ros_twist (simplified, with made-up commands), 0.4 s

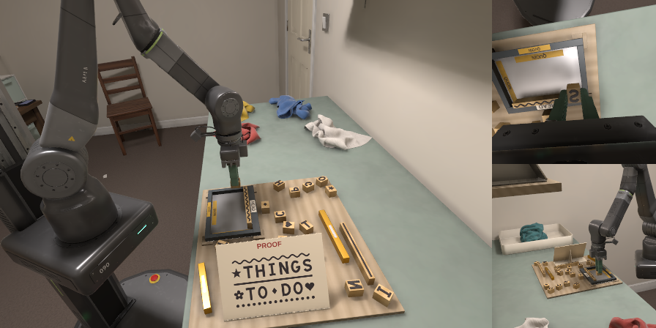R 366 261 77, 1 0 -100, -41 91 0, 22. Base. Camera 681 -294 519, -38 76 -53, 92 39 -9

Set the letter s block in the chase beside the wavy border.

twist: {linear: {x: -0.022, y: -0.004, z: -0.018}, angular: {x: -0.01, y: 0.01, z: 0.12}}
gripper: {position: 0.019}
cmd_vel: {linear: {x: 0.000, y: 0.000}, angular: {z: 0.000}}
